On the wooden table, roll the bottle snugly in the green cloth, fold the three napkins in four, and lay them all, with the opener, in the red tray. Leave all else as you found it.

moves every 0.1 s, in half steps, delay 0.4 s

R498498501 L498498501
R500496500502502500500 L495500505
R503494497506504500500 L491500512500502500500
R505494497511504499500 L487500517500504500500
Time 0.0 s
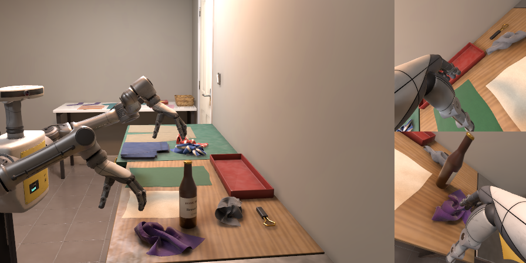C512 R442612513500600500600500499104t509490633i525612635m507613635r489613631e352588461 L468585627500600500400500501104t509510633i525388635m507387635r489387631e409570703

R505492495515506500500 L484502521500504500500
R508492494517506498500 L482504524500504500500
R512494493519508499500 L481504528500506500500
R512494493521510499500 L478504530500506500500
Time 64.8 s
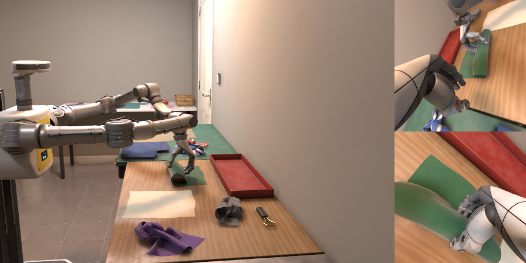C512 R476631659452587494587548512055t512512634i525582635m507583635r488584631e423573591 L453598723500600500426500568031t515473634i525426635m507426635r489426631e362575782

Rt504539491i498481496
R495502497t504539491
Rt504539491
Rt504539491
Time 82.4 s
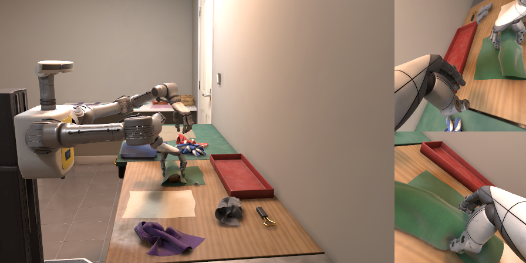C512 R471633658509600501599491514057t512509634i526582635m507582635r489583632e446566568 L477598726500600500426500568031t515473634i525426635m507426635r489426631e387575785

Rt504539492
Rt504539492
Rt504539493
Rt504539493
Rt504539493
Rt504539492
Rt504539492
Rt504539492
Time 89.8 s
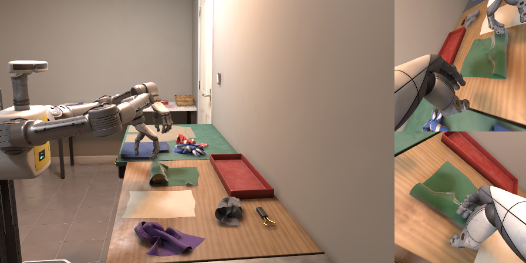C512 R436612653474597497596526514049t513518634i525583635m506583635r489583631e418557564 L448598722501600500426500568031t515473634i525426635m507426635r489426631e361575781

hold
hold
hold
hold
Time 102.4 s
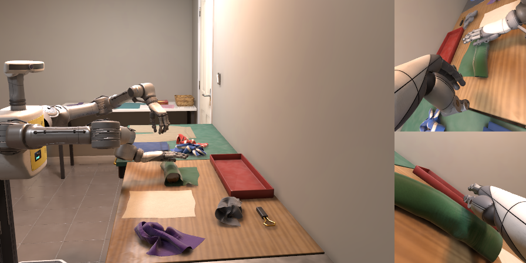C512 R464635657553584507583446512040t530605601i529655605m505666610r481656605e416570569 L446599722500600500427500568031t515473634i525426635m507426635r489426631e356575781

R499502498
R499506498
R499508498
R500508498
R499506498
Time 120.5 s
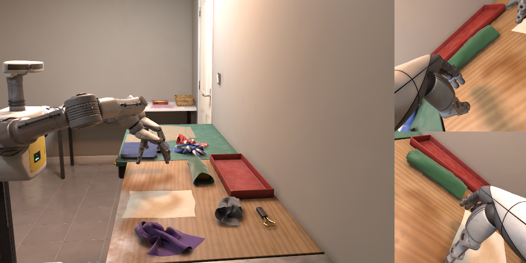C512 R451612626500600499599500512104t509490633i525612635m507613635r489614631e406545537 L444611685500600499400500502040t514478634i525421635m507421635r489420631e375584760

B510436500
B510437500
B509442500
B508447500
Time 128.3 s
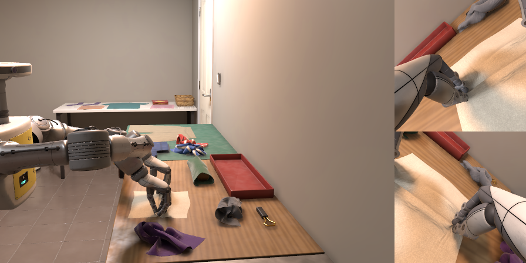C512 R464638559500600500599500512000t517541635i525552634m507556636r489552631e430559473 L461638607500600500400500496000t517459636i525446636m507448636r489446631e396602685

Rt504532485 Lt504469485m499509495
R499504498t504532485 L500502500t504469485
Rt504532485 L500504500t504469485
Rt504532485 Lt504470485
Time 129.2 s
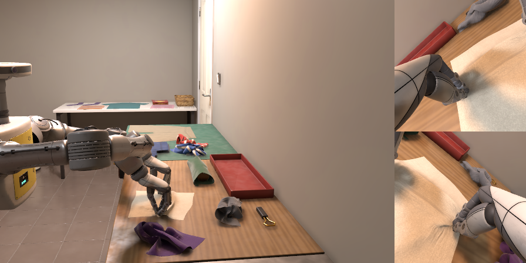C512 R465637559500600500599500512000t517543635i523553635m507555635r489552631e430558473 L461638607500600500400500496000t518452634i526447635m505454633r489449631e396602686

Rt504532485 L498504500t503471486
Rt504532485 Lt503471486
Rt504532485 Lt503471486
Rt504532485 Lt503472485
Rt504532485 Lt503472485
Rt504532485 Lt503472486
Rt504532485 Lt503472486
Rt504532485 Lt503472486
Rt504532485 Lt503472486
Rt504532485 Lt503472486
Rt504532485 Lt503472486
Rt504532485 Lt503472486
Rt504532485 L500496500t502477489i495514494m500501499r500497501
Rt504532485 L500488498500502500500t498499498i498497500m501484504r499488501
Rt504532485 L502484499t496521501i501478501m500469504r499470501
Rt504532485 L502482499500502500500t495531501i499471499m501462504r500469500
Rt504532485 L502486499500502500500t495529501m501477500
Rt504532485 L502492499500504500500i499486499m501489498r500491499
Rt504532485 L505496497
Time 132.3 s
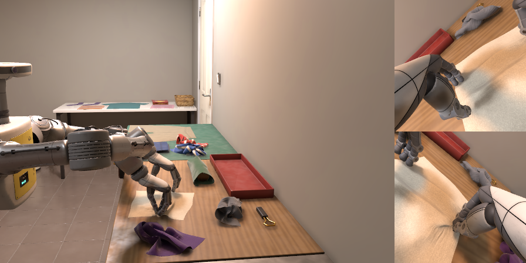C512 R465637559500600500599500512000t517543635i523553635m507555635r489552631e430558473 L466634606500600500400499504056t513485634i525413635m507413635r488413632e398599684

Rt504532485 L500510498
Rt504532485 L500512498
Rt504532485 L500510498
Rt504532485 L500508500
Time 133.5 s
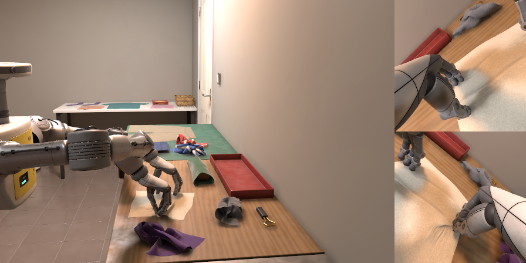C512 R465637559500600500599500512000t517543635i523553635m507555635r489552631e430558473 L467638605500600500400500505056t513485634i525413635m507413635r488413632e398602683

Rt504532485
Rt504532485
Rt504532485 L498506500
Rt504532485 Lm500499501
Rt504532485 Li501500500
Rt504532485
Rt504532485
Rt504532485 Li500499500m500498501
Rt504532485
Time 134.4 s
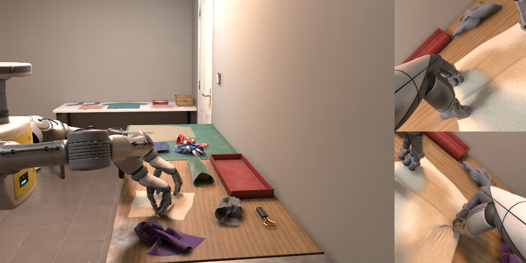C512 R465637559500600500599500512000t517543635i523553635m507555635r489552631e430558473 L467638605500600500400500505055t513485634i524414635m506414635r488413632e398602683

Rt504532485 Lt501496500i500504500m500503500r500504500
Rt504532485 Lt501495500i500505500m500505500r500505500
Rt504532485 Lt501495500i500505500r500505500
Rt504532485 Lt501495500i500505500m500505500r500505500
Rt504532485 L498504500t501495500i500505500m500505500r500506500
Rt504532485 Li500505500m500505500r500506500
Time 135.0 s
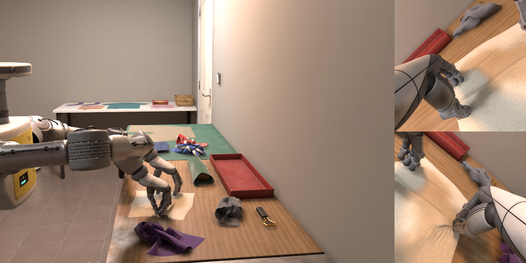C512 R465637559500600500599500512000t517543635i523553635m507555635r489552631e430558473 L467638605500600500400500505053t513484634i525415635m506415635r488415632e398602683

Rt504532485 Lt501495500i500505500m500505500r500506500
Rt504532485 Lt501495500i500505500m500505500r500506500
Rt504532485 L498506501t501495500i500505500m500505500r500506500
Rt504532485 Lt501495500i500505500m500505500r500506500
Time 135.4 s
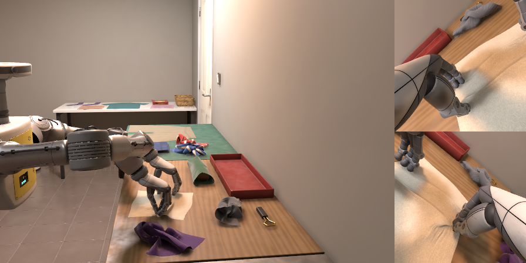C512 R465637559500600500599500512000t517543635i523553635m507555635r489552631e430558473 L467638605500600500400500505042t514479634i525420635m506421635r488422632e398602683

Rt504532485 Lt501494500i500505500m500505500r500506500
Rt504532485 L498506500t501494500i500506500m500505500r500506500
Rt504532485 L498504500500500500500t501494500i500506500m500505500r500506500
Rt504532485 Lt501494500i500506500m500505500r500506500
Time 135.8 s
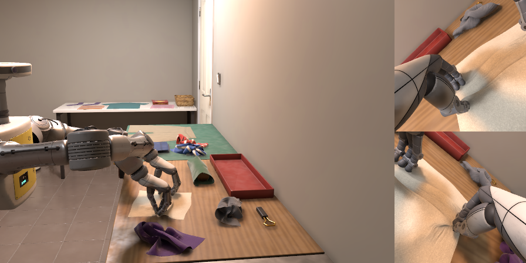C512 R465637559500600500599500512000t517543635i523553635m507555635r489552631e430558473 L467638605500600500400500505033t514475635i525425636m506428635r488430632e398602683

Rt504532485 Lt501493500i500506500m500505500r500506499
Rt504532485 Lt501492499i500506499m500505500r500506499
Rt504532485 Lt501492499i500507499m500505500r500506500
Rt504532485 Lt501492499m500505500
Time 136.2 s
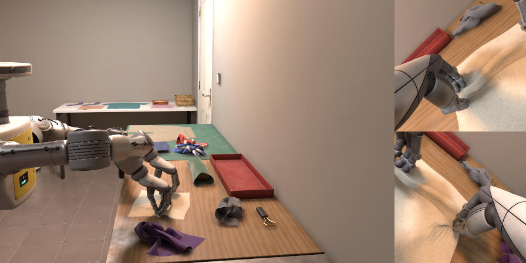C512 R465637559500600500599500512000t517543635i523553635m507555635r489552631e430558473 L467638605500600500400500505021t515470635i525431636m506434635r488437632e398602683

Rt504532485 Li499504500m500505500r500505500
Rt504532485 Lt501494500i499504500m500505500
Rt504532485 Lt501494500i500504500m500505500
Rt504532485 Lt501497500i500505500m500505500
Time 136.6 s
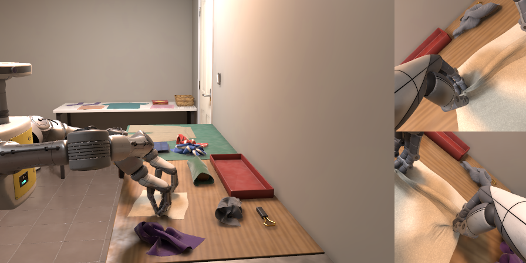C512 R465637559500600500599500512000t517543635i523553635m507555635r489552631e430558473 L467638605500600500400500505008t516464635i525439635m506441635r488445632e398602683

Rt504532485 Lt500498499i500506499
Rt504532485 Li499507499m500502499
Rt504532485 Lt502487497i498505498m500503498
Rt504532485 Lt503475492i497511495m499506496
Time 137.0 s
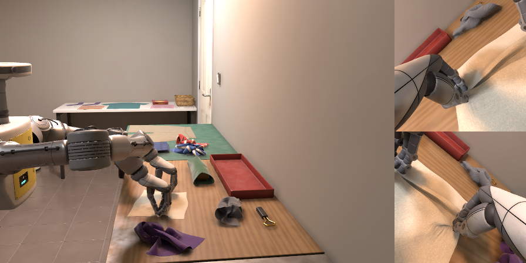C512 R465637559500600500599500512000t517543635i523553635m507555635r489552631e430558473 L467638605500600500400500505002t516462636i525441636m507445636r488449631e398602683

Rt504532485 Lt505465485i496516492m499510494
Rt504532485 Lt505464484i496518491m499511494
Rt504532485 Lt504466484
Rt504532485 Lt504466485
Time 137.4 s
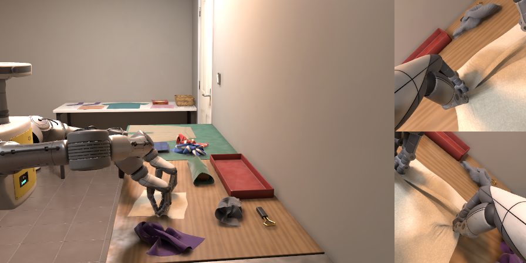C512 R465637559500600500599500512000t517543635i523553635m507555635r489552631e430558473 L467638605500600500400500505001t516462636i525444636m507446636r488449631e398602683

Rt504532485 Lt504466485
Rt504532485 Lt504467485
Rt504532485 Lt504467485
Rt504532485 Lt504467485
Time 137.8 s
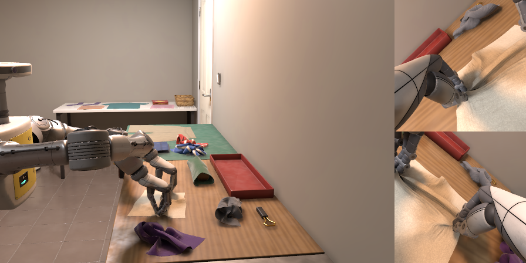C512 R465637559500600500599500512000t517543635i523553635m507555635r489552631e430558473 L467638605500600500400500505000t517459635i522443636m507447635r488449631e398602683

Rt504532485 Lt504467485
Rt504532485 Lt504467485
Rt504532485 Lt504467485
Rt504532485 L498504501t504467485
Rt504532485 Lt504467485
Rt504532485 L498506501t504467485
Rt504532485 Lt504467485
Rt504532485 Lt504467485
Rt504532485 Lt504467485
Rt504532485 Lt504467485
Rt504532485 Lt504467485
Rt504532485 Lt504467485
Rt504532485 Lt504467485
Rt504532485 Lt504467485
Rt504532485 Lt504467485
Rt504532485 Lt504467485
Rt504532485 Lt504467485
Rt504532485 Lt504467485
Rt504532485 Lt504467485
R499500498t504532485 L498502500t504467485
R499492498t504532485 L498494500t504467485
R499484498t504531485 L496484499t504467485
R499474498500500500500t504531485i498484492 L492472498500498500500t504467485
R497464497t504531485 L490464498500496500500t504467485
R495460497t504531485 L490460498t504467485
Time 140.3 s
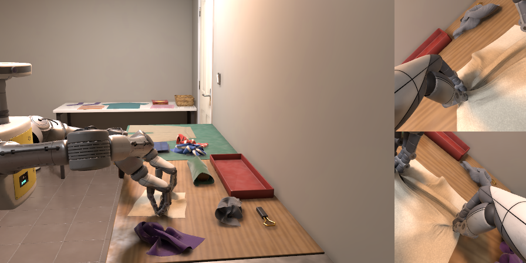C512 R465637559500600500599500512000t517544635i523553635m507555635r489552631e430558473 L467637605500600500400500505000t517458635i522443636m507447635r488449631e398602683

R497462497t504531485 L493458496500496500500t504467485
R499462496t504531485 L491460496t504467485
R499462496t504531485 L491460496502496500500t504467485
R497460495500500502500t504531485 L491460496t504467485
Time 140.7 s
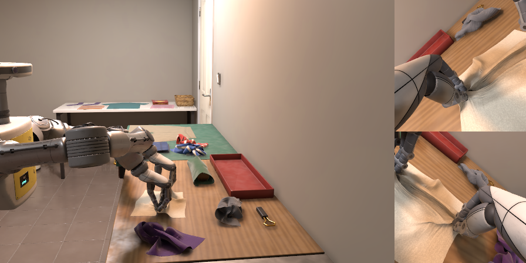C512 R465632558500600500599500512000t517544634i524552635m507555635r489552631e429555472 L466633604500600500400500504000t517458635i522443636m507447635r488449631e399599683

R497460495t504531485 L489460495500496500500t504467485
R497460497t504531485 L487462495500494500500t504467485
R497462497500498500500t504531485 L489460495500494500500t504467485
R497462495t504531485 L489460495t504467485
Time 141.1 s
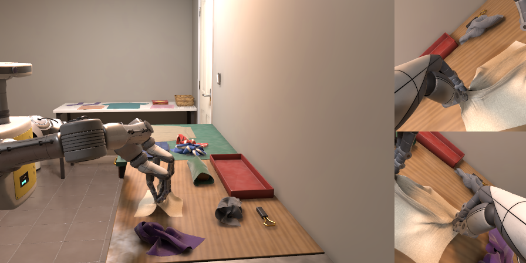C512 R464624557500600500599500512000t517544634i524552635m507555635r489552631e427551470 L465624604500600500400500501000t517458635i522443636m507447635r488449631e401594683

R497462495500496500500t504531485 L487462495500496500500t504467485e507472496
R499460496t504531485 L484462496500494500500t504467485
R497464495500496500500t504531485 L484464496500496500500t504467485
R497468497500496500500t504531485 L486468497500496500500t504467485
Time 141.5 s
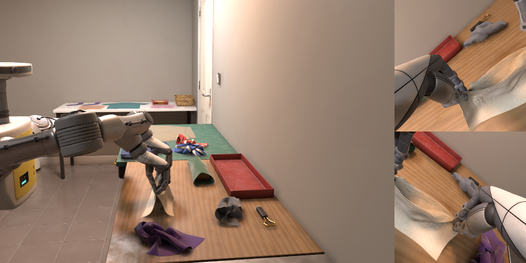C512 R464615557499600500599501513000t517544634i524552635m507555635r489552631e425547468 L462615603500600500400500497000t517458635i522443636m507447635r488449631e403590681

R499474498t504531485 L491476496501496502500t504467485
R499480498500498500500t504531485 L493480496t504467484i499519491e505474495
R499486498t504531485 L494486499500498500500t504467484e500480502
Rt504531485 Lt504467485e500488502
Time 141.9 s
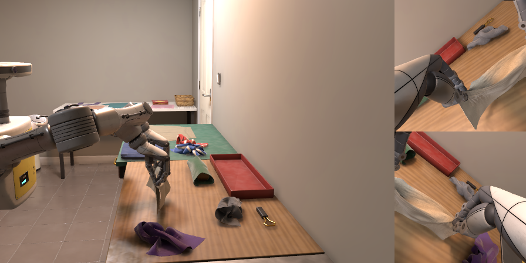C512 R464607556499600500599501516000t517544634i524552635m507555635r489552631e423543466 L460607602500600500400500494000t517458635i522443636m507447635r488449631e404584681

Rt504531485 Lt504468485i494514494
Rt504531485 L498498500t504468485
Rt504531485 Lt504468484i493512494
Rt504531485 Lt504468484i493512494
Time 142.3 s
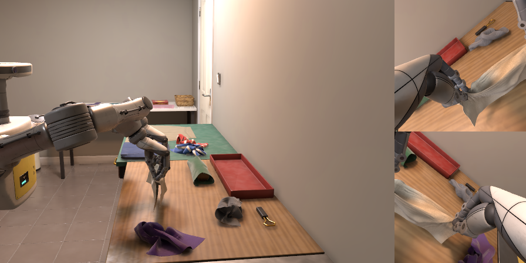C512 R464603555499600500599501517000t517544634i524552635m507555635r489552631e422542465 L458603601499600500400499491000t517457635i527447634m507446636r488449631e405579680

Rt504531485 Lt504468485
Rt504531485 Lt504468485i494514493
Rt504531485 Lt504468485
Rt504531485 Lt504468485i493512494
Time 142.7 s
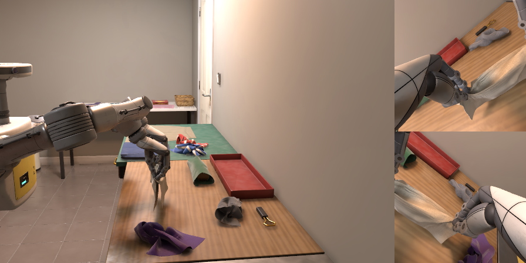C512 R464603555499600500599501517000t517544634i524552635m507555635r489552631e422542465 L458603601499600500400499491000t517457635i527448634m507446636r488449631e405578680

Rt504531485 Lt504468485
Rt504531485 Lt504468485
Rt504531485 Lt504468485
Rt504531485 Lt504468485
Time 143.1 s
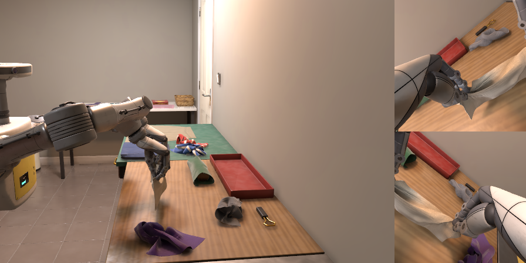C512 R464603555499600500599501517000t517544634i524552635m507555635r489552631e422542465 L458603601499600500400499491000t517457634i529448634m507446636r488449631e405578680

Rt504531485 Lt504468485
Rt504531485 Lt504468485
Rt504531485 Lt504468485
Rt504531485 Lt504468485
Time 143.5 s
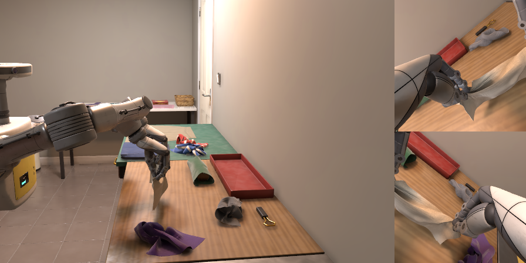C512 R464603555499600500599501517000t517544634i524552635m507555635r489552631e422542465 L458603601499600500400499491000t517457635i529448634m507446636r488449631e405578680

Rt504531485 Lt504468485
Rt504531485 Lt504468485m498512494
Rt504531485 Lt504468485
Rt504531485 Lt504469485m500512494
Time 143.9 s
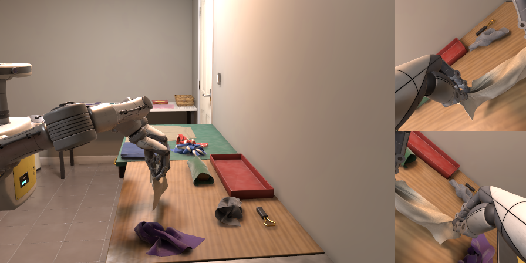C512 R464603555499600500599501517000t517544634i524552635m507555635r489552631e422542465 L458603601499600500400499491000t517456635i529448634m507445636r488449631e405578680

Rt504531485 Lt504470485
Rt504531485 Lt504470485
R498500500t504531485 Lt504470485
R502504500t504531485 L504504501500500502500t504470485i492513494
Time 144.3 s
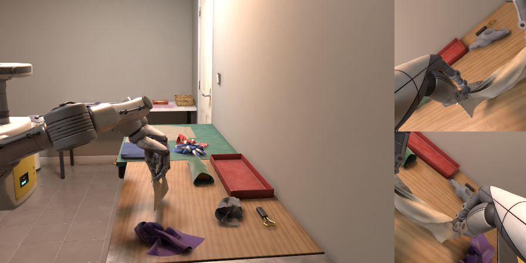C512 R464603555499600500599501517000t517544634i524552635m507555635r489552631e422542465 L458603601499600500400499491000t518455634i529448634m503447635r488449631e405578680

R508508500500500502500t504531485 L510508502t504470485
R514514501499500506500t504531485 L514514503499500504500t504470485i493515493
R518518502499500506500t504531485 L518516502499500506500t504470485i495517492
R522520501499500506500t504531485 L522520503498500508500t504470485i497519491
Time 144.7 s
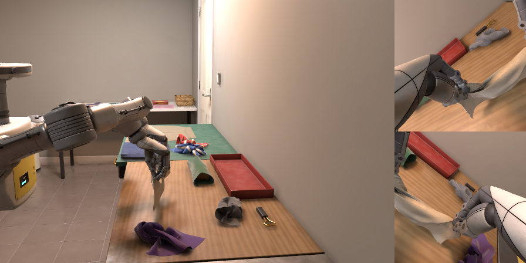C512 R464603555499600500599501517000t517544634i524552635m507555635r489552631e422542465 L458603601499600500400499491000t518455634i529447635m507446636r488449631e405578680

R526522502498498508500t504531485 L524522504498500508500t504470485
R526524504500498508500t504531485 L526524504500500508500t504470485
R528526503500500508500t504531485e514518518 L528524505500500508500t504470485
R528526503498500508500t504531485 L528524503499500506500t504470485
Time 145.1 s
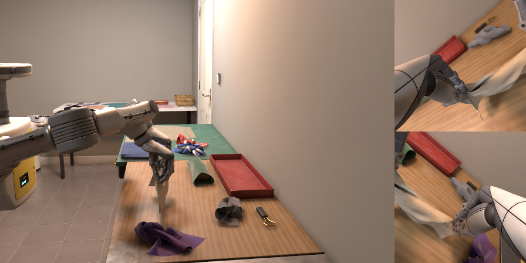C512 R468607555495600499598505517000t517544634i524552635m507555635r489552631e423544467 L462607602495600499401495491000t518455634i524444636m507446636r488449631e405580679

R528524505499500506500t504531485 L528524505499500506500t504470485
R528524505499500506500t504531485 L528524505500500508500t504470485
R528526503498500508500t504531485 L528526505500500508500t504470485
R528526503498500508500t504531485 L528526503499500506500t504470485
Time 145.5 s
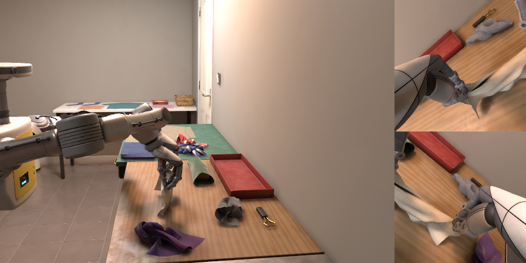C512 R474613556488599498598512518000t517544634i524552635m507555635r489552631e426548469 L468612603488599499401488491000t518455634i524443636m507446636r488449631e407582677

R528524505499500506500t504531485 L528524503499498506500t504470485
R528524505499500506500t504531485 L528524505500500506500t504470485
R530524503499500506500t504531485 L528524505500500506500t503470485
R530524503500502506500t504531485m498489495 L530524505499500506500t503470485
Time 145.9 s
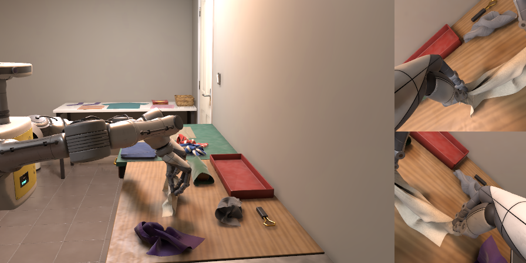C512 R480618557482598497597518518000t517544634i524552635m507555635r489552631e429553474 L475618604481598498402481492000t518455634i524443636m507446636r488449631e409585674

R528524505500502506500t504531485 L530522505499500506500t503470485
R528524505498500508500t504531485 L528522503499500506500t503470485
R530524503498500508500t504530485 L530522505500500506500t503470485
R530524503499500506500t503529485 L530524503500500508500t503470485
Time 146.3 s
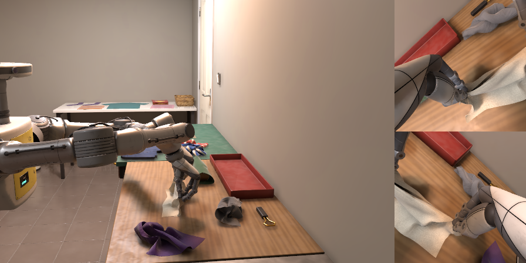C512 R487624558477597496596524518000t517544634i524552635m507555635r489552631e432557479 L481624604476597498403476491000t518454634i524443636m507446636r488449631e411587671

R530522503499500506500t503529485 L530522503498500508500t503470485
R528518505499500506500t503528486i496483492 L526520504499500506500t503470485
R523516506499500506500t503528486 L523516506501500504500t503470485
R520514503499500504500t503528486 L520514503501500504500t503471485
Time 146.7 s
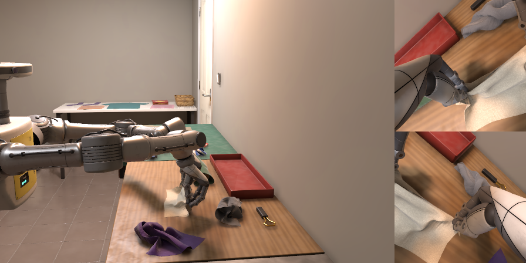C512 R494630559470595495594530517000t518546634i525554635m506554636r489552631e435563485 L488630605470595497405470492000t518454634i524443636m507446636r488449631e413588666

R518512502500500502500t503528486 L518510502t503471485
R514508501500500502500t503528486 L514508501500500502500t503471485
R510506500t503528486 L510506502t503470486
Rt503528486 L504504501t503470486
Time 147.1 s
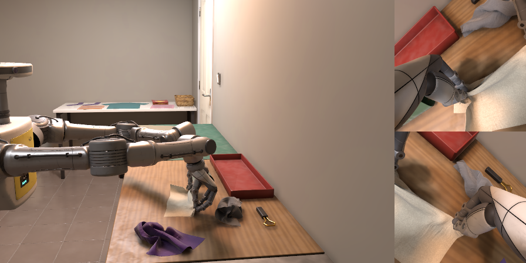C512 R500634560465593494592536517000t518547634i525554635m506553635r489552631e437568492 L494634606465594497407465492000t518454634i524443636m507446636r488449631e416589660

Rt503528486 Lt503470486
Rt503528486 Lt503470485
Rt503528486 Lt503471485
Rt503528486 Lt503471485
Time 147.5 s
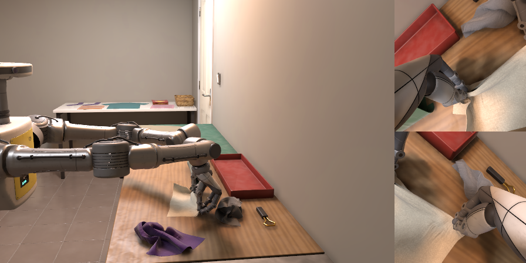C512 R503636560464593493591537517000t518547634i525554635m506553635r489552631e437571496 L497636606463593496408463492000t518454634i524443636m507446636r488449631e418589656

Rt503527486i496483492m500492495 Lt503471486i497519491r500499500
R500498500t501516492i498493496m501499497r500506501 L500500500t501482492i499510495m500503497r500493501
R502498500t498495499i501510500m501514500r500514501 L502500500t498504498i500490500m500489500r500483501
R502498500t496478501i501518501m500520501r500523500 Lt496521501i499486500m500475502r500480501
R502498500t496477502i500519500m500515500r500516499 L500498500t496524501i500481500m500479500r500480500
R500496502500500498500i499514500m500512500 L500498500500500498500i500481499m500483498r500489499
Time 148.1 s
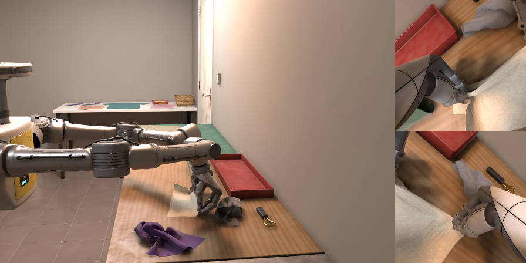C512 R503636560464593494591537517000t518547634i525554635m506553635r489552631e437571496 L497636606463593496407463492000t518454634i525443636m507446636r488449631e418589655

R500496500t499494500i500509500r500506500 L502500500t499506500i499484499m500488498r500495499
R502498500500500498500i500506500 L501500502500500498500i499488500
R502498500501500496500i500505500r500503500 L502500500501500496500i499491501
R502494500500500494500 L501498502501500494500i500494501m500498501
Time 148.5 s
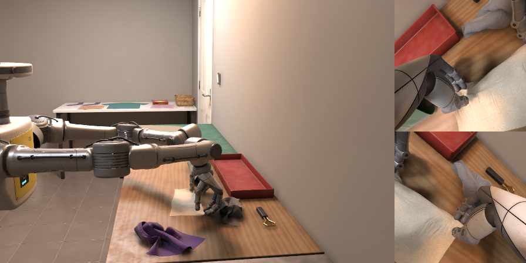C512 R504636560464593494592537517024t515530634i525570635m506571635r489572632e438571497 L498636606463593497407463492024t515471634i525432635m506428636r488427632e418589655

R502486499500500494500 L500492502501500494500m500500501
R501476496502500492500i500500501 L499480504500500492500i500497501m500502501
R500466494503500488500i500498500 L499468504501500488500m500504501
R498462493503500486500 L497460503501500486500i501505501m500504501e496482516
